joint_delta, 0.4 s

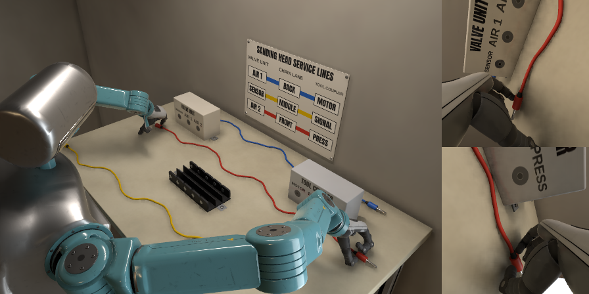R joints -62 138 53 77 54 -52 44, 699 -411 0, 2 -52 -85, 100 4 0, 14, tips 17 26 106, 18 67 108, 6 44 74. L joints 112 63 -109 98 42 -70 45, 607 467 16, -6 51 -86, -99 -12 0, 61, tips 15 7 124, 15 -94 125, 6 -44 74. Torso joints 170. Base. Camera 26 -692 774, 51 65 -56, 78 -62 0

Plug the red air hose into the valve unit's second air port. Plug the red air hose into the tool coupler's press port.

R500500500500500500500501t500500500i499500500m500499500 L482423514393521459538474t500481487i501519482m500500500 B500500500
